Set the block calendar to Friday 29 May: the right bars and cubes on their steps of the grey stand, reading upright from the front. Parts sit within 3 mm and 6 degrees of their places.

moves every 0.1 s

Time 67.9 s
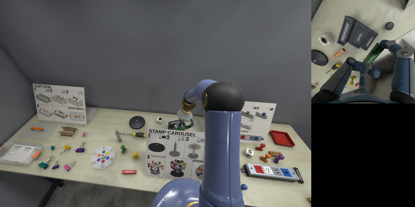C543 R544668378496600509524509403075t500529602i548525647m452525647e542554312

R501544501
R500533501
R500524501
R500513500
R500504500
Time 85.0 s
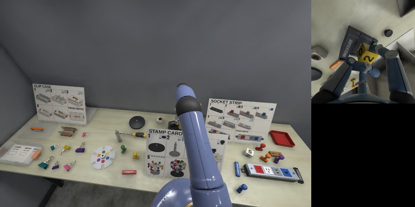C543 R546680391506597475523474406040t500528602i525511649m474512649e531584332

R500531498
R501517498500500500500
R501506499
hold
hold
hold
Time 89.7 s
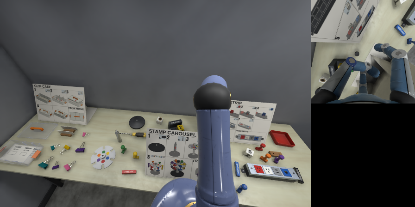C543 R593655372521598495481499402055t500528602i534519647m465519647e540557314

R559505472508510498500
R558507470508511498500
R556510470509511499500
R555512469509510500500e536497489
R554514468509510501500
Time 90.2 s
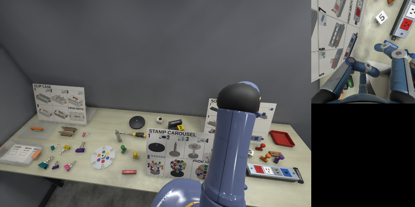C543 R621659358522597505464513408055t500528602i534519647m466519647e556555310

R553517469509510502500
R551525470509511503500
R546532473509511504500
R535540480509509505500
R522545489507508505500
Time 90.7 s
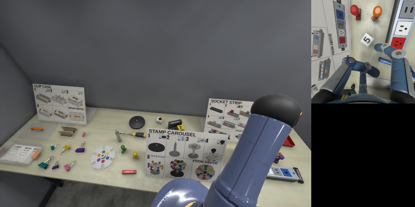C543 R648675343518597517445524420055t500528602i534520647m466519647e580561305

R511540496504505503500
R503529502503502501500
R500515502
R500505501
R499501501500500500500
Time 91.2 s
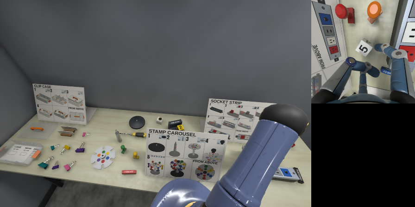C543 R651688342516597520440526424055t500528602i534520647m466519647e589569306

hold
R500500500
hold
R500501500
R502510500500501500500
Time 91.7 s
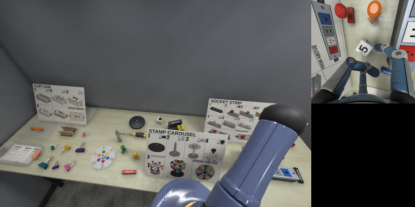C543 R651688342516597520440526424055t500528602i534519647m466519647e589569306

R504520501
R504521501
R503516501
R501508501
hold
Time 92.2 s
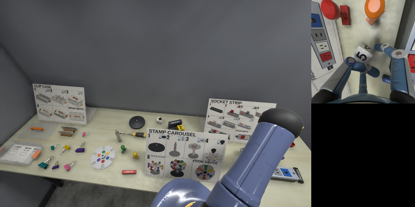C543 R652697342516597520439525425055t500528602i534520647m466519647e592575308

R500500500
hold
hold
Ri491495501m510495501
hold
Ri490495500m510495500
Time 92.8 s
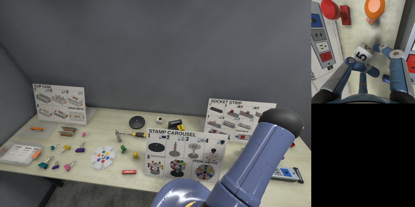C543 R652697342516597520439526425047t500528602i529516648m472516648e592575308

Ri489494499m510494499
Ri489494498m512493497
Ri488495498m513494497
Ri487496497m512497497
Ri486498497m511499497
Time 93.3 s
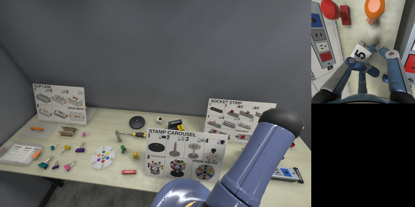C543 R652697342516597520439526425040t500528602i526512649m475510648e592575308

hold
Ri487498497
hold
hold
R499490499
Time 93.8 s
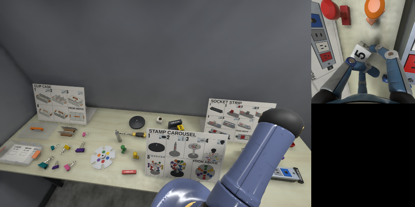C543 R652697342516597520439526425040t500528602i525511649m474511649e592575308

R498478499
R493463501500496500500e486475491
R487454504499491501500e481470489
R474455511498486501500e475471493
R461463519497483502500e471476497
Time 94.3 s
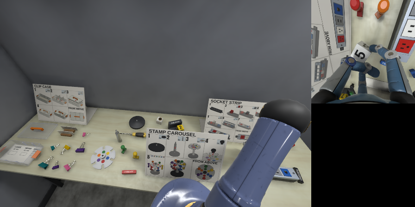C543 R644676346513597521451525416040t500528602i525511649m474511649e584563304

R452472527496482502500e470481501
R448480528496483502500
R446485528497483501500
R445487527497483501500
R444489525497483501500
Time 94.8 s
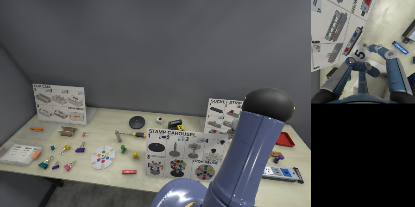C543 R616667360505598518479519404040t500528602i525511649m474511649e568554305

R442491522497483501500
R441493519497483501500
R440494517497483501500
R440496515497483501500
R440498513497483500500
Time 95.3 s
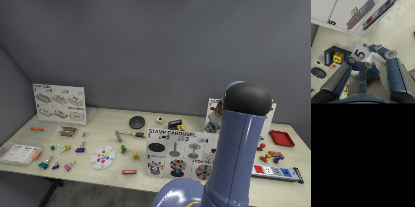C543 R585664369499599513510513401040t500528602i525511649m474511649e554551306

R439499511497485500500
R438500509498488500500
R438501508499492500500e477499500
R439504507e477501501
R441512507
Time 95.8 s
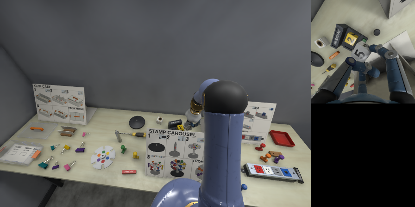C543 R555664374498599511525511404040t500528602i525511649m474511649e541550306

R445521507
R461533506
R478541504
R491538502500500501500
R497527501
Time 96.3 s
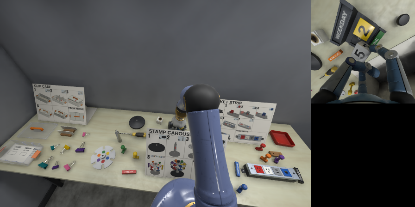C543 R537683376498599510525510404040t500528602i525511649m474511649e532558315

R500514500
R501505500
hold
hold
R501499501504500500500
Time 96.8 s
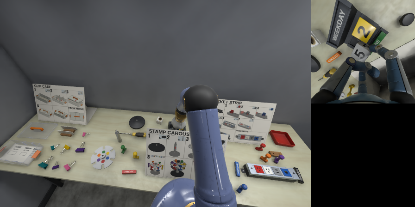C543 R537685377498599510525511404040t500528602i525511649m474511649e532561317

R502499501508501501500
R502499501510501501500
R502499501509501501500
R501501501
R501502500502500500500
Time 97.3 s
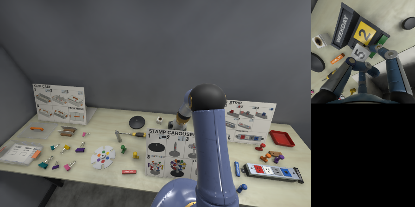C543 R538685378497597524524524406040t500528602i525511649m474511649e536558315

R502502501501500500500
R503502501
R503502501
R501503500
R501503500
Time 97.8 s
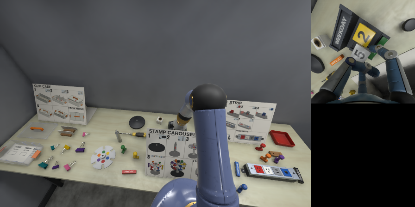C543 R539687378497597524524524406040t500528602i525511649m474511649e537559316

R501504500
R500505500
R499505500
hold
hold
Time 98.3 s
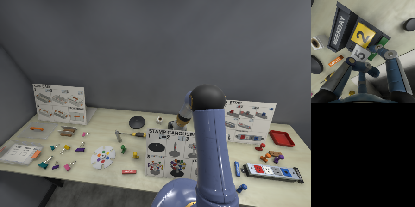C543 R539688378497597524524524406040t500528602i525511649m474511648e537560317

R500501500
hold
Ri508504500m494504500
Ri510506500m490506500
Rm490506500
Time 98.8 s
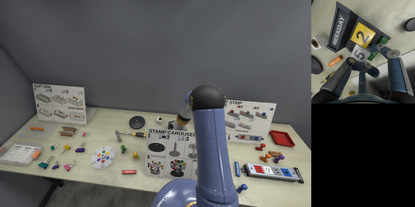C543 R539689378497597524524524406049t500528602i531515649m468515648e537560317

Ri506504499m494504499
Ri500502498m501502499
Ri498501498m504501499
Ri497501499
hold
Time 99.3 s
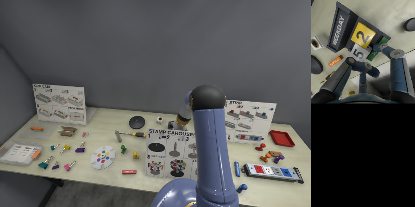C543 R539689378497597524524524406052t500528602i532518647m468518647e537560317

hold
Rm501500499
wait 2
R499502497493500499500
R496505494487500497500
R488506493489500497500
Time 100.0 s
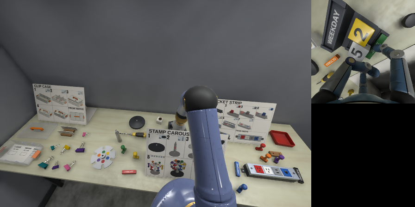C543 R538690376499599513524513404051t500528602i531518647m469518646e533562318

R482505494
R483504499
R487503505499500500500
R492501508
R496500509i500500499
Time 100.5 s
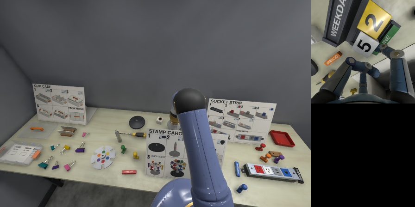C543 R531692377500599510524510403051t500528602i531518647m469518646e526565320

R498500509
R498501509
R499501505
R500502501
R501501497i500498501
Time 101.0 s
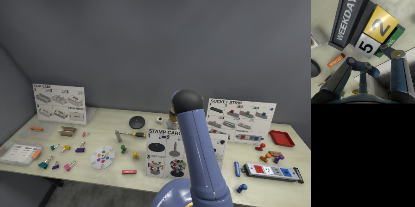C543 R530692380500599510524510403051t500528602i531519646m469518646e525567321

R502500494i499497501
R502496491
R503493490i499500500
R502494494i500501499
hold
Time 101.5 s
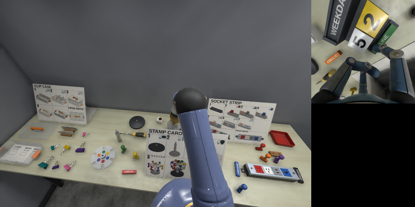C543 R531690376500599511524510403050t500528602i530517647m469518646e526564319

hold
R500489500
R500476499
R500460498
R500449498
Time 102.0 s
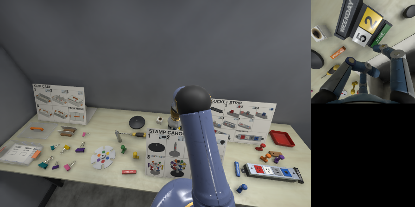C543 R531678376500599511524511404050t500528602i531518646m469518646e526558314

R500441498
R500437499
R499436498
R495436496
R488439491
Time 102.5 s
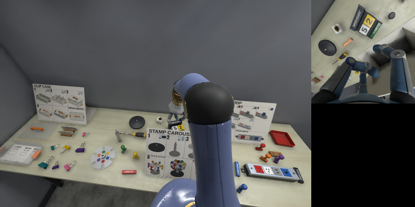C543 R530645375500599511524511404050t500528602i531518646m469518646e527545297

R480444485
R472456478
R467466474e497488469
R464476472e485492470
R463485472e474496472
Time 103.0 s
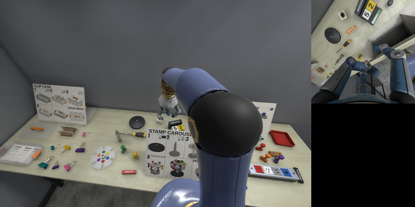C543 R514626362500599511524511404050t500528602i531518646m469518646e525538280

R462489472e468500472
R459492469499499500500e466503469
R453494465499496500500e465506466
R452498463498487499500e468508468
R454501466497477498500e474508474
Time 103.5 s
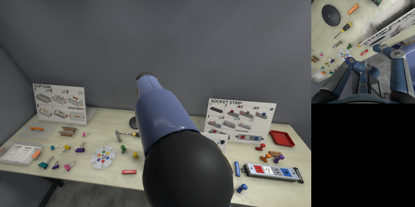C543 R491623345500599510536509407050t500528602i531518646m469518646e509539263

R460504471497471497500e485505484
R465505474496468497500e496501492
R468506475496467498500e501499497
R469508476497467499500
R469510475497467499500
